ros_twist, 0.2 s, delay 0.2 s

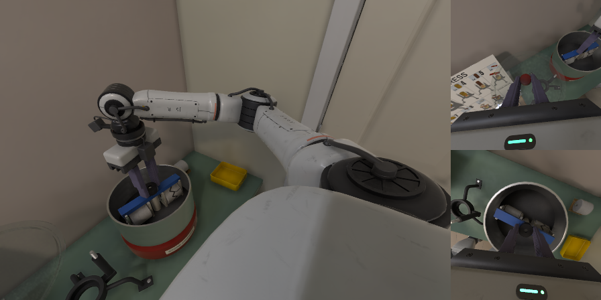R 489 -270 193, 0 0 -100, 17 -99 0, 37. L 471 46 317, 54 -26 -80, -43 -90 0, 28. Base. Camera 115 -74 597, 42 -68 -60, -86 -52 0

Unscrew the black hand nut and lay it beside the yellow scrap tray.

right_twist: {linear: {x: 0.002, y: 0.000, z: 0.001}, angular: {x: -0.02, y: 0.02, z: 1.96}}
right_gripper: {position: 0.028}
left_twist: {linear: {x: 0.000, y: 0.000, z: 0.000}, angular: {x: 0.00, y: 0.00, z: 0.00}}
left_gripper: {position: 0.000}
cmd_vel: {linear: {x: 0.000, y: 0.000}, angular: {z: 0.00}}
